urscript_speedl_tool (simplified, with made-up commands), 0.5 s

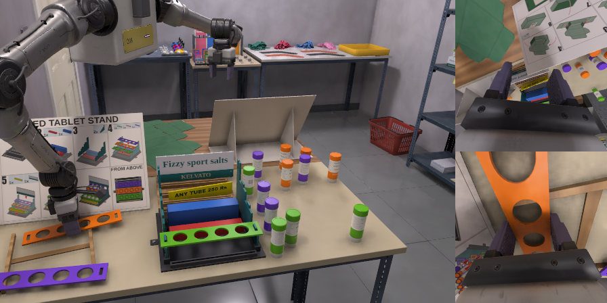R -447 673 913, 7 100 3, 35 0 -94, 58. L -18 346 1445, 0 100 0, 92 0 -40, 60. Base. Camera 695, 1 42 91, 100 -2 0

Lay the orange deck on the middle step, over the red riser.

right: speedl(in_tool([0.046, 0.017, -0.123, -0.01, -0.01, 0.02]), a=5)
right: rq_move(120)
left: speedl(in_tool([0.000, 0.000, 0.000, 0.00, 0.00, 0.00]), a=5)
left: rq_move(93)
set_base([0.000, 0.000, 0.000])
